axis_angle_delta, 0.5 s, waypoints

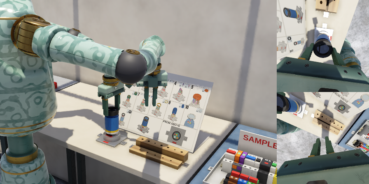R 416 -299 237, 0 0 -100, 90 -43 0, 17. L 357 -103 141, 1 1 -100, -95 -32 -1, 58. Base. Camera -263 -1272 748, 50 78 -37, 84 -53 2

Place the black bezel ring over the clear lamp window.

right position: 0.1 0.0 0.0; rotation: 0.23 0.97 -0.07 0.1
left position: 0.0 0.1 -0.8; rotation: 0.04 0.13 -0.99 3.8; gripper: 7.0
base: 0.0 0.0 0.0
